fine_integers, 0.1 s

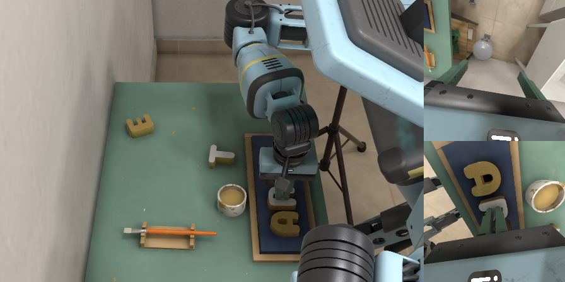R 340 3 45, 0 0 -100, 100 -5 0, 7. L 395 477 330, 0 0 -100, 0 100 0, 110. Base. Camera 525 749 1016, -3 -68 -73, -100 2 2
34031,315,4514,22760,21627,-50,674,39469,47746,32968,-2,-31414,-2,11000,0,0,0

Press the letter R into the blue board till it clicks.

34640,-285,5514,21934,22546,-148,834,39486,47749,32988,-1,-31415,-2,11000,-14,22,-2
